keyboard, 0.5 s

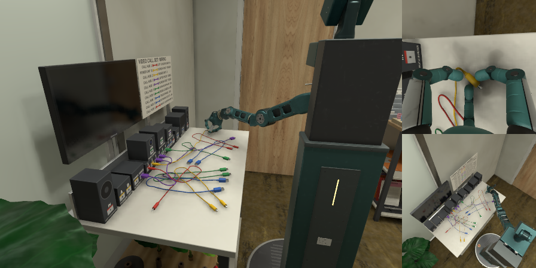R 53 527 1463, -38 86 35, 62 51 -59, 25, tips 0 -21 136, 18 11 136, -18 10 136. Base. Camera 535, 0 35 94, 100 1 0

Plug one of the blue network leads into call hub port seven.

> d4 r22 s4 x1
